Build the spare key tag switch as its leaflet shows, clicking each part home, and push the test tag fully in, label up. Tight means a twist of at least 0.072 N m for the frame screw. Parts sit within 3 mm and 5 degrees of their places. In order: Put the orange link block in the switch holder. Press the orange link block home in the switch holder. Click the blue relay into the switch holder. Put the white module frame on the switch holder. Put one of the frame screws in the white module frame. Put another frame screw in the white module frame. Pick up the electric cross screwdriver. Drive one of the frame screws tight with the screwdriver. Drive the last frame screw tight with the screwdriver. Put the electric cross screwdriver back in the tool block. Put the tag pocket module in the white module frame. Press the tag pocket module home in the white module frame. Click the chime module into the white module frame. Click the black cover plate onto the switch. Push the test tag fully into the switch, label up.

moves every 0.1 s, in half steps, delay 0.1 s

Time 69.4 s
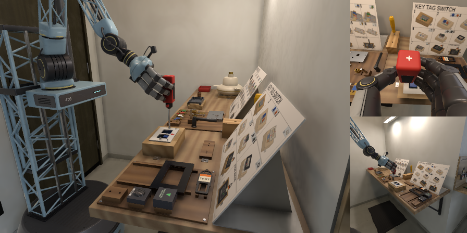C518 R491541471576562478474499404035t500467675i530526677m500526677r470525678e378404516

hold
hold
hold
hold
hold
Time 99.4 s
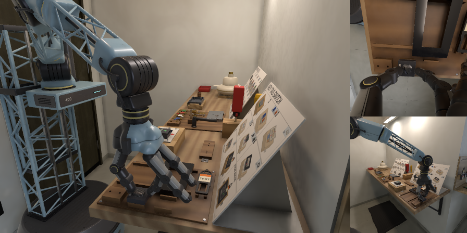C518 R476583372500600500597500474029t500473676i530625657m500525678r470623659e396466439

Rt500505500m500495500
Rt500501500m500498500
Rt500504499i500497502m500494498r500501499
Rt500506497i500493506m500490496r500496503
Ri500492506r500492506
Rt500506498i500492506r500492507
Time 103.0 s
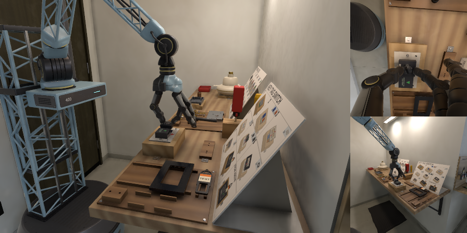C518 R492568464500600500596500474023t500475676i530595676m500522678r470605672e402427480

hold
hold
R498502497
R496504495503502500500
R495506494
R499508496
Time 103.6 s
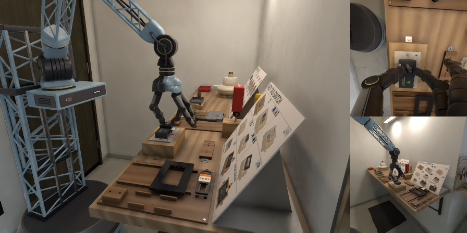C518 R491569463500600501596500473023t500475676i530595676m500522678r470605672e402428479

R500510500
R501510502
R500510500
R500510500
R500512500
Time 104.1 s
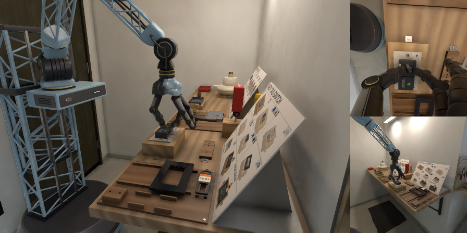C518 R491572463500600501596500473023t500475676i530595676m500522678r470605672e403429478

R499512498
R500512500
R500510500
R500512500
R500516500
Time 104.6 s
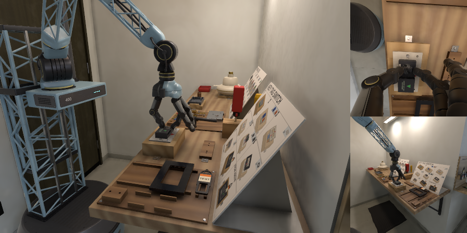C518 R491573463500600501596500473023t500475676i530595676m500521678r470605672e404430478

R500518500
hold
R500514500
R500510500
R500504500
R500500500
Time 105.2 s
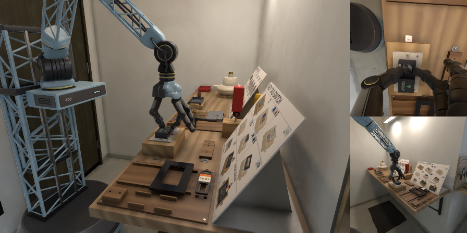C518 R491574463500600501596501473023t500474676i530595676m500521678r470605672e404430478

R500498500
hold
R500498500
hold
Ri500499501
Rt500502500m500496499r500501499
Rt500484506i500498501m500515505r500497501
Rt500458507i500497502m500534507r500491504
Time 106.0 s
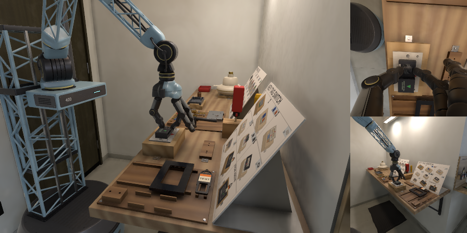C518 R491573463500600501596500473026t500474677i530595676m500523679r470602674e404430478

Rt500444503i500496502m500559502r500495502
Rt500449497m500546498r500493501
Rt500464492m500529495r500494501
Rm500519495r500497500
Rr500502498
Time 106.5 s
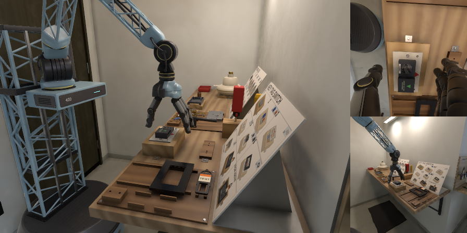C518 R491573463500600501596500473141t500415679i530591678m500580681r470588680e404430478

Ri500499500m500506498
R500488500t500501499i500496500m500497499r500498499
R500472497t500505500i500493500m500492500r500493500
R501464479t500509500i500491500m500490500r500490500
R505468454t500510499i500490499m500490499r500490499
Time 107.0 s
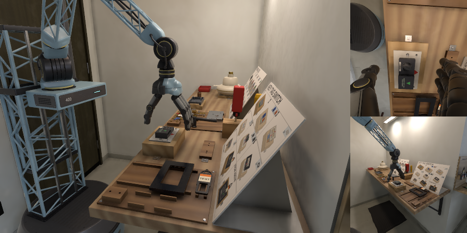C518 R491570462500600501596500473147t500413677i530585679m500583679r470584679e403429479

R508484426t500509499i500489499m500490499r500490499e492518466
R510504407t500508499i500489499m500490499r500490499e501534452
R511516396t500507500i500490500m500490500r500490500e505542448
R511518393t500507500i500490500m500490500r500489500e507546450
R511516393t500507500i500489500m500489500r500489500e508546451
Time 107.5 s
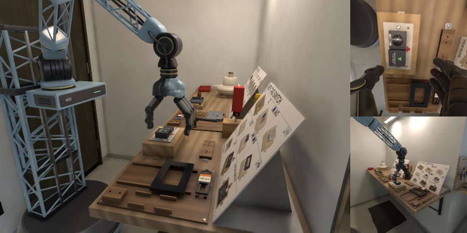C518 R494569437500600501596501473115t500426676i530567678m500565678r470567678e402437467

R510516391497500500500t500508499i500488500m500489500r500488500e509548453
R511516393t500508499i500488500m500488500r500489500
R511518396t500509499i500489500m500495500r500489500
R512518397t500509500i500494500m500495500r500494500
R511518399499498498500t500510500i500496500m500496500r500495500
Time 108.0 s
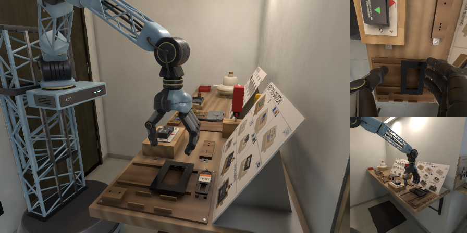C518 R497573409499600501596501473091t500438675i530551678m500553678r470551678e406452455

R508516416t500511500
R505516441t500500501m500499500
R503512470t500503500i500496500m500496500r500497500
R503506490t500502500i500499500m500499500r500500501
R502500499t500504500
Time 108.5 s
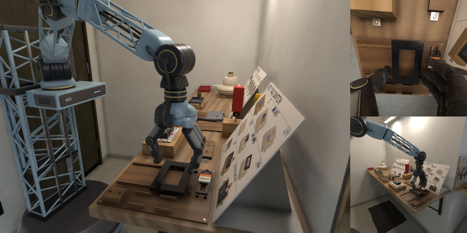C518 R499577395500600501597500474080t500445676i530548678m500548678r470548678e408461449

R501498502497500500500t500501500r500501500
Rt500503500i500499500m500499500r500498499
Rt500502500i500501500m500501500r500500499
Ri500499500m500499500r500499500
Rt500502500i500501500m500501500r500501500
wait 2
R500510500
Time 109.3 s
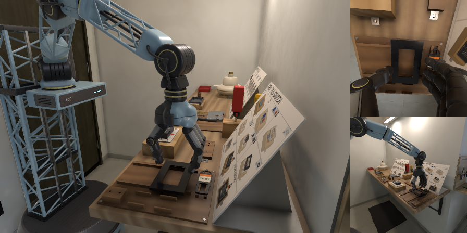C518 R499577395500600500597500474076t500449676i530548678m500548678r470548678e408460449

R500522500
R499530498
R499528498
R500524500e500516490
R500518500
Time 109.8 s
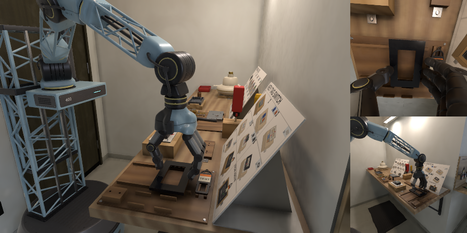C518 R499583395500600500597500474076t500449676i530548678m500549678r470548678e409464448

hold
hold
Rt500502500i500498500m500498500r500498500
Rt500505500i500495500m500495500r500495500
hold
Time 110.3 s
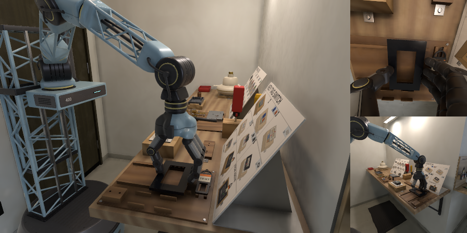C518 R499584395500600500597500474073t500450676i530547678m500547678r470547678e409464447

Rt500505500i500495500m500495500r500495500
Rt500505500i500495500m500495500r500495500
Rt500505500i500495500m500495500r500495500
Rt500501500i500500501m500499500r500499500
Rt500505499i500499500m500498500r500499500
Rt500508499i500497500m500497500r500497500
Rt500509498m500496499
Ri500496499
